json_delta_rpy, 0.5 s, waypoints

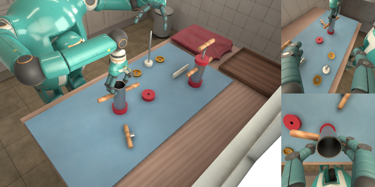R 469 -41 1018, 1 -4 -100, -13 -99 3, 46, tips 0 -31 145, 12 32 146, -12 31 146. L 404 293 1149, 22 -78 -59, -96 -28 1, 126, tips 0 75 146, 12 -74 147, -12 -74 147. Base. Camera 893 -536 1683, -36 57 -73, 82 57 4

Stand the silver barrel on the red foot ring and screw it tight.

{"right": {"position": {"x": 0.2, "y": -0.5, "z": -2.1}, "rotation": {"roll": 0.0, "pitch": 0.0, "yaw": -0.5}, "grip": 0.46, "thumb": {"thumb_x": 0.0, "thumb_y": -8.1, "thumb_z": 0.1}, "index": {"index_x": 0.0, "index_y": 7.2, "index_z": 0.2}, "middle": {"middle_x": 0.0, "middle_y": 7.3, "middle_z": 0.2}}, "left": {"position": {"x": 0.3, "y": 0.0, "z": -0.8}, "rotation": {"roll": 0.0, "pitch": 0.1, "yaw": 0.0}, "grip": 0.72, "thumb": {"thumb_x": 0.0, "thumb_y": -18.2, "thumb_z": 0.4}, "index": {"index_x": 0.0, "index_y": 23.3, "index_z": 0.3}, "middle": {"middle_x": 0.0, "middle_y": 23.3, "middle_z": 0.3}}, "base": {"forward": -0.2, "left": 0.0, "turn_left": 0.0}}
